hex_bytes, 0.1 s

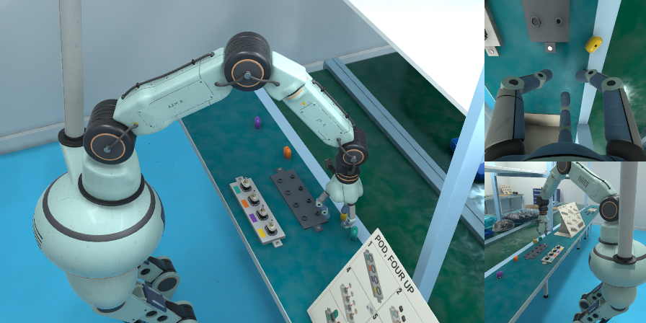R 278 1263 1128, -1 100 0, 99 1 -13, 42, tips 0 -32 147, 24 14 147, -24 14 147. Base. Camera 1348, 1 69 73, 100 -1 0

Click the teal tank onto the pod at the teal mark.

8108998237F2801863BEC80081F7FF800800800800800800800800800
